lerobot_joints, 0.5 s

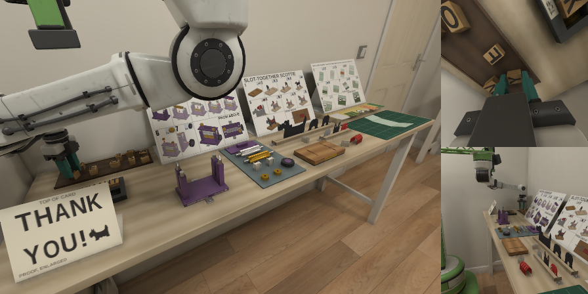R joints -73 78 95 70 -80 -82 125, 796 319 34, 0 0 -100, -83 55 0, 32. Torso joints 410. Base. Camera 9 172 414, 76 -46 -46, -54 -84 -4
{"j1.pos": -73.3, "j2.pos": 78.3, "j3.pos": 94.9, "j4.pos": 70.4, "j5.pos": -80.4, "j6.pos": -81.5, "j7.pos": 125.1, "grip.pos": 34, "t1.pos": 409.7, "forward.pos": 0.0, "left.pos": 0.0, "turn_left.pos": 0.0}

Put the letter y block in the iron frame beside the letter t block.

{"j1.pos": -73.4, "j2.pos": 78.9, "j3.pos": 94.4, "j4.pos": 71.0, "j5.pos": -80.8, "j6.pos": -82.2, "j7.pos": 124.8, "grip.pos": 22, "t1.pos": 409.7, "forward.pos": -0.1, "left.pos": 0.0, "turn_left.pos": 0.0}
